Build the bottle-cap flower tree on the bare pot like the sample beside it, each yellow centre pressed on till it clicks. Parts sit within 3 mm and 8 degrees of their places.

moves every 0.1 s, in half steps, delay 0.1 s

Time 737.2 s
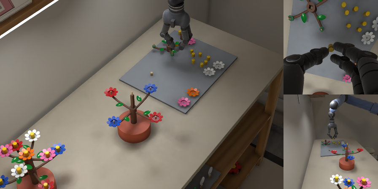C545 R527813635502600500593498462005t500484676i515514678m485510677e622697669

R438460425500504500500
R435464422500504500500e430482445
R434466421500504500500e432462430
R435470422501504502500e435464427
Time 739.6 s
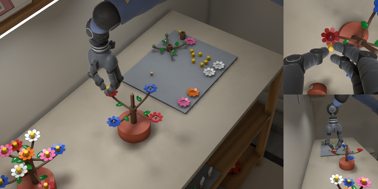C545 R459798560502600499587498451005t500484676i515514678m485510677e561688596

R510516513
R505516502
R502510499
R501506497
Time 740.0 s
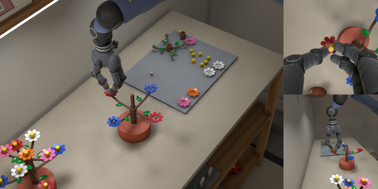C545 R461802564502600499587498452005t500484676i515514678m485510677e562690600

R502504499
R502502499
hold
hold
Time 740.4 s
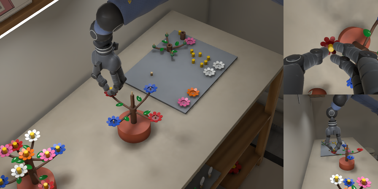C545 R461804564502600499587498451005t500484676i515514678m485510677e562691601

hold
hold
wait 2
R500498496
Ri500498499
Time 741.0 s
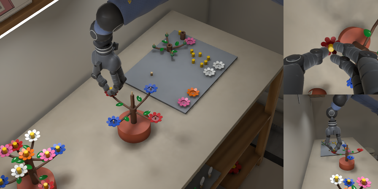C545 R461804564502600499587498451005t500484676i515514678m485510677e562691601

Rt500501500i500499500
Rt500499500i500501500m500501500
Rt500498500i500503500m500503500
Rt500497500
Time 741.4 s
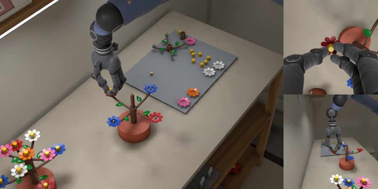C545 R461804564502600499587498451005t500484676i515515678m485510677e562691601

hold
R503496496t500499500m500504500
R505486496501500502500m500504501
R511478495m500504501
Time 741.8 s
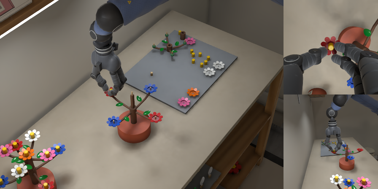C545 R461804564502600499587498451011t500481676i515517678m485513677e562691601

R523480493502500504500m500503501
R532492494502500504500
R522502496
R509510496
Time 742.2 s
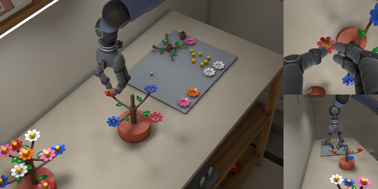C545 R465801563499600500587501451012t500481676i515517678m485517678e565688605

R502514495
R502512495
R505512496
R505516497t500498501
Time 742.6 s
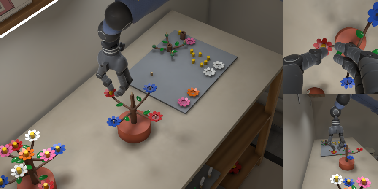C545 R466803563499600500587501451012t500482676i515517678m485517678e565689606

R505518497500500500500
R505522496t500497502
R505522496
Rt500496503
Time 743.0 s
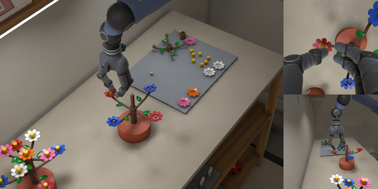C545 R466804562497600501587503451011t500483675i515517678m485517678e565689607

Rt500494504
hold
Rt500492505
Rt500491505
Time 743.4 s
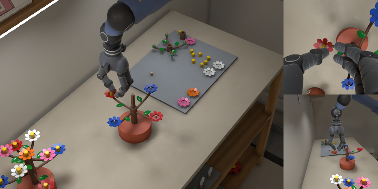C545 R466804562497600501587503451009t500485675i515517678m485517678e565689607

R504514498
R502506499t500491504
R500498500t500492503
R500488500t500491503i500502500m500502500
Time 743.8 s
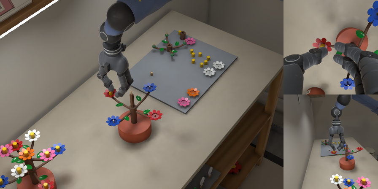C545 R466803562498600501587502451012t500482677i515517678m485517678e565689607

R502478499t500491502
R505470502t500499499
R519466513t500504497
R534466530t500506497e525476526
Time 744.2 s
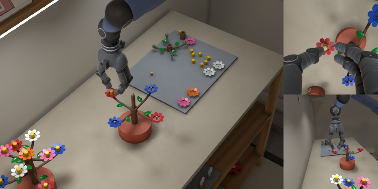C545 R466800563499600500587501451022t500473679i515519678m485519678e566687606

R552476549
R567488562
R573500570t500501500
R573508570
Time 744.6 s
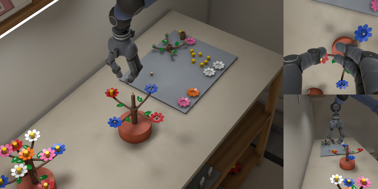C545 R477795573498600500587501451017t500479676i515519678m485519678e576682618

R572512568e552500568
R572514568501500497500e552500564
R572518568e553508566
R572522568498502496500e556514567
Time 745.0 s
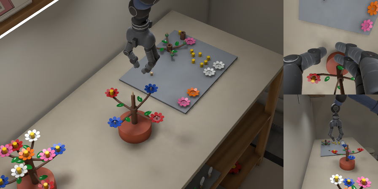C545 R493798589499600500587501451017t500479677i515519678m485519678e589681635

R572526568
R571526566
R572528568
R571528566e559518554
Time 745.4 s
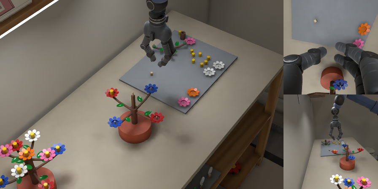C545 R509804604500600499587500451016t500479677i515519678m485519678e603684650

R568532565e559518550
R567534563501500497500
R568538565
R568540565
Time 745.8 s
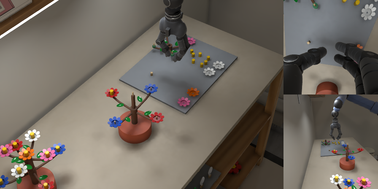C545 R524812619500600499587499451016t500479677i515519678m485519678e617688662

R567542563e564552556
R563546559499502498500e559566556
R555548551
R544544541
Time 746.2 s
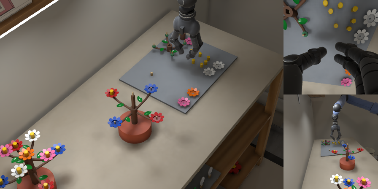C545 R539822634501600499587498450016t500479677i515519678m485519678e632698674

R528534527
R515522513
R508510503
hold
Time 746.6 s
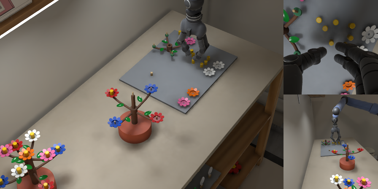C545 R545830640502600498587498450016t500479677i515519678m485519678e638704679

hold
R501506497
R501516497
R501524497
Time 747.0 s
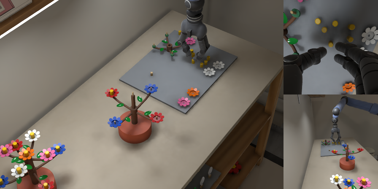C545 R546831641502600499587498450016t500479677i515519678m485519678e638705679

R501524497e494524505
R501518497e498534510
R501510497e503534512
R501506497
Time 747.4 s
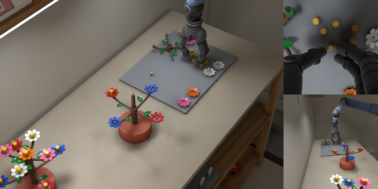C545 R546837641502600499587498450016t500479677i515519678m485519678e637710680

R501504497
hold
R501498497
Rt500504500i500496500m500496500
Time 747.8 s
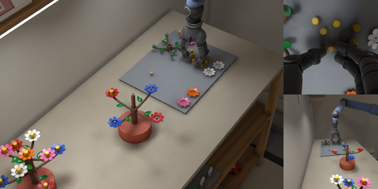C545 R546838641502600499587498450016t500479677i515519678m485519678e637712680

Rt500505500i500495500m500495500
Rt500505500i500495500
Rt500505500i500495500m500495500
Rt500501500i500499500m500495500
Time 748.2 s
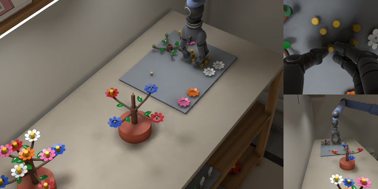C545 R546839641502600499587498450008t500484677i515515678m485515678e637712681

Rt500499500m500495500
Rm500495500
Rt500503499i500497499m500499499
R501496497t500505499m500500499
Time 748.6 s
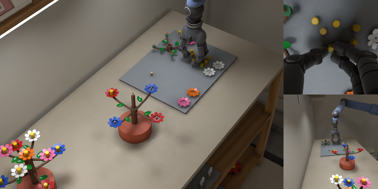C545 R546839641502600499587498450006t500483677i515515678m485509678e637712681

R501490497
R501484497t500503499i500497499
R501478497
R501474497i500496499
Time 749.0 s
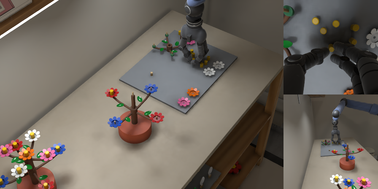C545 R546837641502600499587498450003t500486677i515515679m485510677e637711680

R501472497
R502474499
R502484499
hold
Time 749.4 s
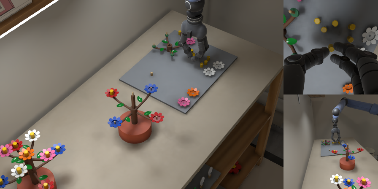C545 R546832641502600499587498450003t500486676i515515679m485510677e639709680

hold
R500482496
R501466488
R499448470500498500500e498472490
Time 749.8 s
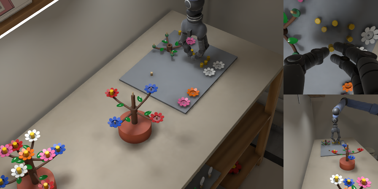C545 R546829640502600499587498450003t500486676i515515679m485510677e639709680

R497438451502494499500
R491434429502488499500
R485440416500484500500
R479446408500478500500e454464468
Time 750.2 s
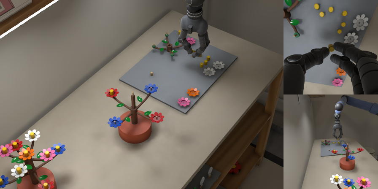C545 R544817628502600500590498456003t500486676i515515679m485510677e636701677

R474452406499474498500e444462460
R468458404499474498500e438466456
R465462406500474500500e439468456
R462464405498474501500e437472450
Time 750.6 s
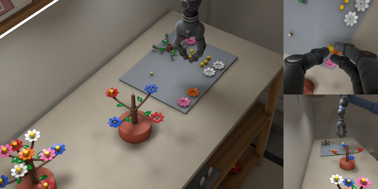C545 R538807608502600500596498473003t500486676i515515679m485510677e624692668

R458466405498474501500e433476447
R455470404500474500500e432478444
R451472406500474500500e432480439
R450474408498474501500e435482438
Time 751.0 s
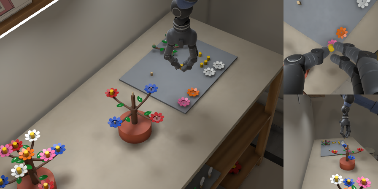C545 R527800587502600501600498493003t500486676i515515679m485510677e608685655

R449476409498474501500e436484435
R445480411500474500500e435488431
R440482409498474501500e434490425
R439484412498474501500
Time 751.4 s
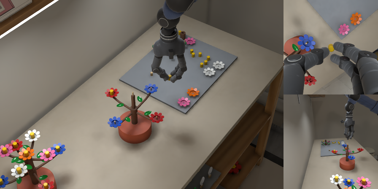C545 R515796568502600501599498514003t500486676i515515679m485510677e593680639

R438486414498474501500
R434488416501474502500
R433490419501474502500e444498414
R429494419499474503500e447500410
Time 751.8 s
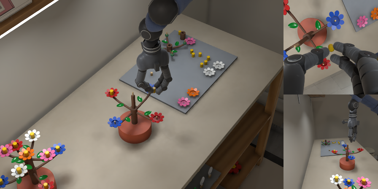C545 R500793549503600501594497533004t500486676i515515679m485510677e579678620

R426498422499474503500e448506407
R423502426499478503500e448514407
R422506428499484503500e449520405
R427512439501490502500
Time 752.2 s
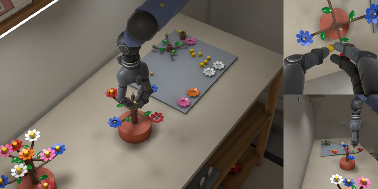C545 R483793533502600501587497550004t500486676i515515679m485510677e568679599

R434518449
R454518464
R475516479499500503500
R489508492
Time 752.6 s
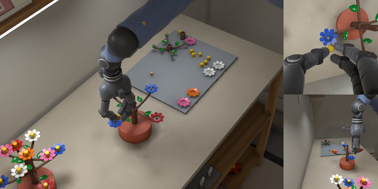C545 R470797523502600502585497552004t500486676i515515679m485510677e559684582

R498502496
hold
hold
hold
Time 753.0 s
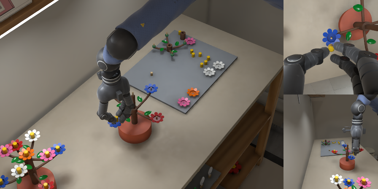C545 R469798522502600501585498553004t500486676i515515679m485510677e558685581

hold
hold
R502500499
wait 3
R495500509
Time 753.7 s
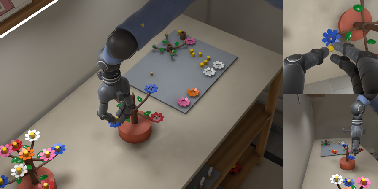C545 R469799523501600501585498553004t500486676i515515679m485510677e558685581

R491504518
R492512515
R494516507
R498514501
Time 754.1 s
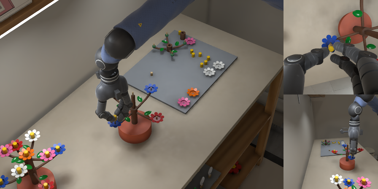C545 R468801526502600501585498553004t500486676i515515679m485510677e558686582

R501508497
R503506496
R501506497
hold
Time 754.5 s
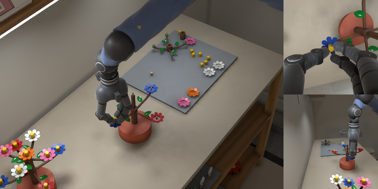C545 R467803526501600501585498553004t500486676i515515679m485510677e557688582

hold
hold
hold
Rt500501500i500497499
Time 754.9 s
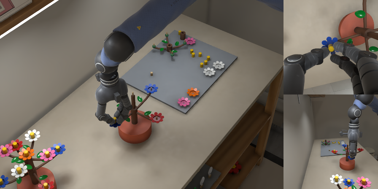C545 R467804526501600501585498553004t500486676i515515679m485510677e557689582

Ri500499500
R504500498t500499500i500501500m500501500
Rt500498500i500502500m500503500
Rt500496500i500504500m500504500
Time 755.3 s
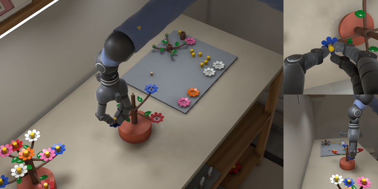C545 R467804526501600501585498553005t500485677i515516679m485510677e557689583

Rm500504500
Rm500504501
Ri500500499m500504501
R501496497
R503486501i500499499
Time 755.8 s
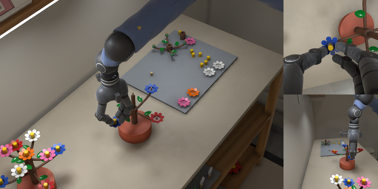C545 R467804526501600501585498553013t500481677i515519679m485515678e557689583

R507478506499500503500
R516480515497500504500m500501500
R522490523497500504500
R517502517
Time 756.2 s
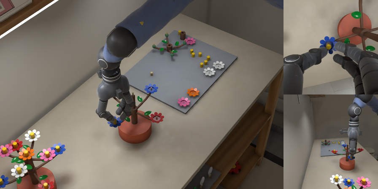C545 R469801528500600500585500553013t500481677i515518678m485517678e559687587

R507510506
R504514498
R502512499
R503512501
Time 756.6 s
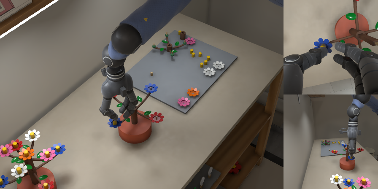C545 R471803530499600499585501553013t500482677i515518678m485517678e560687591

R505516502
R505520502
R504524503t500498501
hold
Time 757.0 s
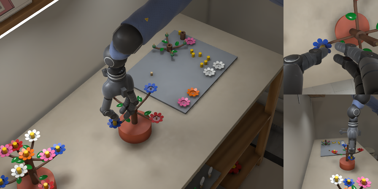C545 R471803531498600499585502553012t500483675i515518678m485517678e560688592

R504522500
Rt500495503
Rt500494504
Rt500493504
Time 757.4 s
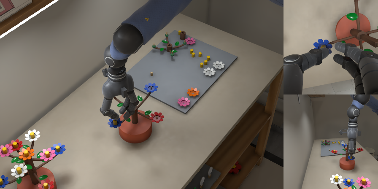C545 R471804531497600499585503553010t500485674i515518678m485517678e560688593

R504518498t500492505
R504514498t500491505
R503506496
R500498496t500490504
R499488494t500489504i500501500m500502500
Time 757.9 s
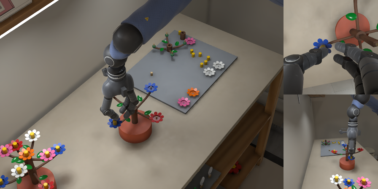C545 R471803531498600499585502553012t500483677i515518678m485517678e560688593

R502476495
R508462498t500497500
R521444508t500504497
R541438521t500506497e532458527
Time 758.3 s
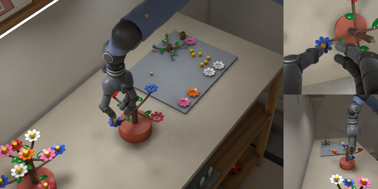C545 R472797531499600500585501553022t500473679i515519678m485519678e561685591

R561448540500498500500t500505498
R571460557500496500500
R574476569501494497500
R573490576501492497500
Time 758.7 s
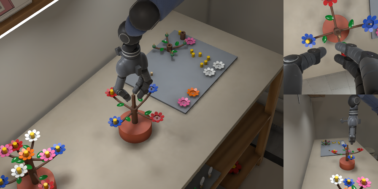C545 R483788539498600499584502554017t500479677i515519678m485519678e572675603

R571500580501492497500e555488580
R569506580501492497500
R564510580501490497500
R562514581501492497500
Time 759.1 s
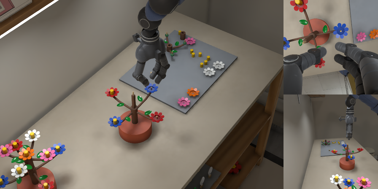C545 R501788559499600500580501560017t500479677i515519678m485519678e585672621

R560518585501492497500
R558520586501492497500e556508567
R557522584501492497500e558508561
R556524582502492499500e558514561
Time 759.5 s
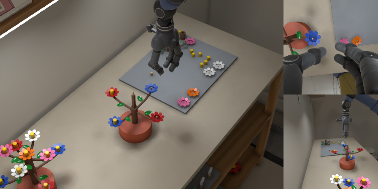C545 R514792578500600500576500565017t500479677i515519678m485519678e598673638

R555526585502492499500e558520563
R553528585502492499500e556520558
R552532586502492499500e555524556
R551532584502492499500e557526555
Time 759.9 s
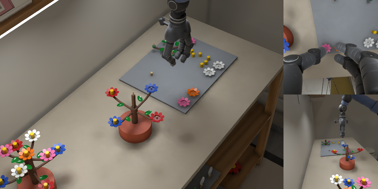C545 R526799598500600500572500569017t500479677i515519678m485519678e612677651

R548532583502492499500e557528551
R551534584502490499500e558530548
R549536585502492499500e557532546
R547538582502492499500e554534545
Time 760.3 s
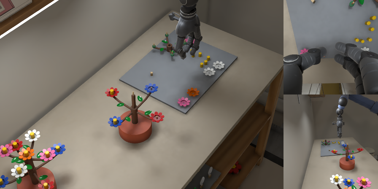C545 R537807617500600501567499574017t500479677i515519678m485519678e626682663

R547542582502492499500e556558553
R547542582502492499500e557570555
R547546582502494499500e557560546
R544548574502496499500e552544535
